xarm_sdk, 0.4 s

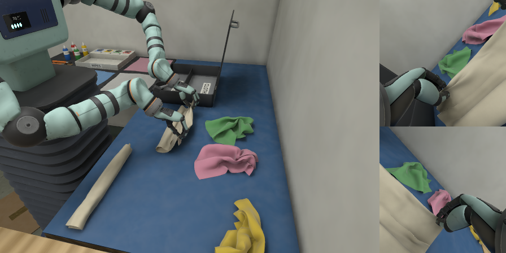R 477 38 70, 21 0 -98, 98 3 21, 0, tips 13 37 102, 17 47 105, 3 47 103. L 462 261 51, 23 1 -97, -97 -3 -23, 0, tips 14 -37 102, 18 -49 104, 4 -49 104. Base. Camera 662 -528 527, -21 79 -58, 97 25 0
right.set_servo_cartesian([477.1, 37.7, 69.7, 168.0, 0.2, 91.9])
right.set_gripper_position(0)
right.move_thumb(12.7, 37.5, 102.3)
right.move_index(17.4, 47.5, 104.5)
right.move_middle(3.2, 47.4, 103.5)
left.set_servo_cartesian([461.8, 261.2, 51.2, -166.9, -0.1, -88.1])
left.set_gripper_position(0)
left.move_thumb(13.6, -37.3, 101.9)
left.move_index(18.0, -49.4, 104.2)
left.move_middle(3.5, -48.6, 104.0)
base.move(0.0, 0.0, 0.0)

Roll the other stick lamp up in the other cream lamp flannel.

right.set_servo_cartesian([443.0, 37.9, 84.5, 165.2, 0.2, 92.0])
right.move_thumb(13.6, 44.4, 99.3)
right.move_index(17.1, 41.2, 102.3)
right.move_middle(3.3, 47.2, 103.2)
left.set_servo_cartesian([435.8, 262.5, 64.4, -162.6, -0.2, -88.1])
left.move_thumb(14.1, -43.0, 99.8)
left.move_index(17.6, -43.7, 102.2)
left.move_middle(3.6, -47.0, 103.2)
